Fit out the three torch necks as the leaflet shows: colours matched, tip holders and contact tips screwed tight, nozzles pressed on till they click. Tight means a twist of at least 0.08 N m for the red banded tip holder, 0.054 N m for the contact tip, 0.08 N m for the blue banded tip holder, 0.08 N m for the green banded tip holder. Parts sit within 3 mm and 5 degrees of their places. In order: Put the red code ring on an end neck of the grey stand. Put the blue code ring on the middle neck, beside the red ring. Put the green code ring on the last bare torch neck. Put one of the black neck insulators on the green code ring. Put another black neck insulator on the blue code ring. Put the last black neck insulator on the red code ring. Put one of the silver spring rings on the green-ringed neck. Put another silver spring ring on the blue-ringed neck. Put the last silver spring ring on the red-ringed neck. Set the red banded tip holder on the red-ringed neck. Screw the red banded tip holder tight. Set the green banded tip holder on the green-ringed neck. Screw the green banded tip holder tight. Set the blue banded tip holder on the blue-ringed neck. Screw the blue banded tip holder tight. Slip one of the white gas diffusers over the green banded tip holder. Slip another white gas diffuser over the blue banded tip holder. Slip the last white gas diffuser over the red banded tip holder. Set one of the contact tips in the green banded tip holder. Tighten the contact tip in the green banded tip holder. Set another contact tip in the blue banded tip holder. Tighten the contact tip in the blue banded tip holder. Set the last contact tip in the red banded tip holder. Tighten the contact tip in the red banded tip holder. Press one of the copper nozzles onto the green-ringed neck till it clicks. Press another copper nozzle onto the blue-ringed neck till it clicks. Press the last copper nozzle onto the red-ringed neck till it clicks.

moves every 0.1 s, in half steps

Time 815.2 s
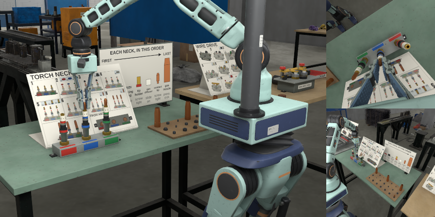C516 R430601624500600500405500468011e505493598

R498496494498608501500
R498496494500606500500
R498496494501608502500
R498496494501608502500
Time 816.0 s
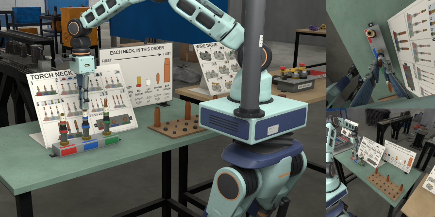C516 R430601623500600500445500583011e502495588

hold
R501496498501500502510
hold
R502496499
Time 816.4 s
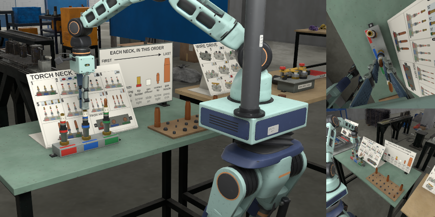C516 R430600623499600500445499583020e502494588

hold
R501498502
R503484503499496498500
R510468505500492500500
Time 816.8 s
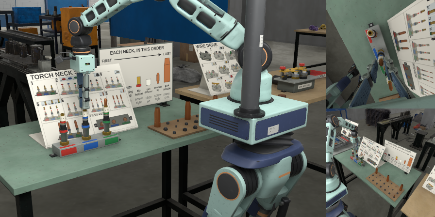C516 R430599623500600500444500583021e503494588

R533460519500484500500
R560460534500476500500
R586470552499470498500
R604484561499464498500
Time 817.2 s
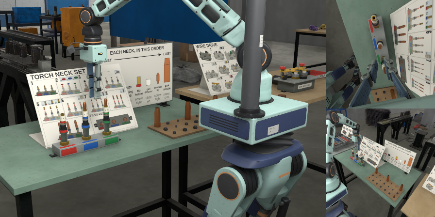C516 R442591630499600500431499572021e512484591

R612498567499462498500
R612506567500464500500
R612512567499464498500
R611516565499462498500
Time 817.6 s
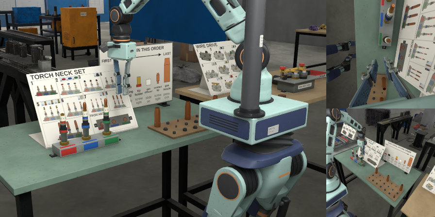C516 R467592644499600500413499550021e525474598

R611520565499462498500
R611520565501462498500
R612524567501462498500
R611526565500462500500
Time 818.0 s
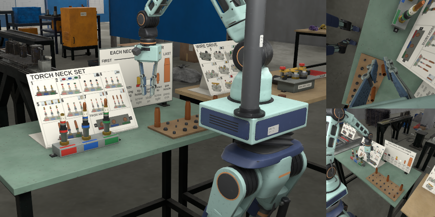C516 R491597658499600500403499523021e534471607

R611526565500462500500
R609526564501462498500
R612530567501462498500
R611532565501462498500
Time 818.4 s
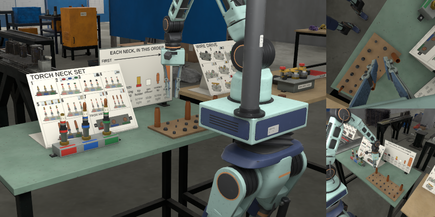C516 R515603673499600500400499494021e543471617

R611530563502462499500
R613530564500462500500
R609532564500462500500
R609534564501462498500
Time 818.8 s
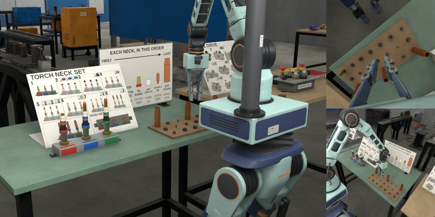C516 R539609686499600499406499467021e552475630

R611536563501462498500
R608536562502462499500
R611538563502462499500
R608538562502464499500
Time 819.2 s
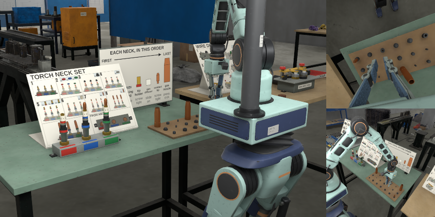C516 R563617700500600500419499441021e565482643

R598536556502472499500
R580530545502482499500e540538536
R553522530502490499500
R528514517
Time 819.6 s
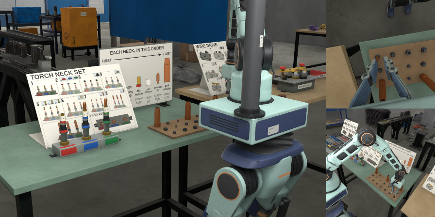C516 R580624710499600500429499429021e575491651

R512506507
R506502505
hold
hold
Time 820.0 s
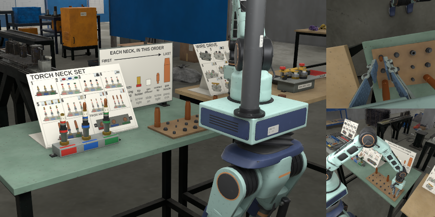C516 R582625712500600500429500429021e576492652

hold
R498508499
R498518499
R498530499
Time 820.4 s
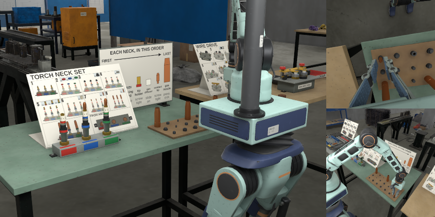C516 R582628711500600500429500429021e576492653

R498534501
R501526502
R500516500
R500508500
